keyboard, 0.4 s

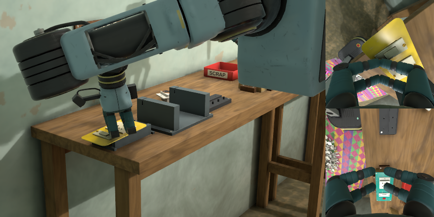R 263 291 1482, 0 100 0, -79 0 62, 14, tips 19 -15 109, 19 15 109, -19 15 109, -19 -15 110. L -93 408 1048, 11 99 13, -26 -10 96, 0, tips 19 6 108, 19 -6 108, -19 -5 107, -19 5 107. Base. Camera 434, 0 31 95, 100 0 0

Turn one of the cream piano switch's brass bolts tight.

R> x1 L> a7 f1 s16 k3 e50 j4
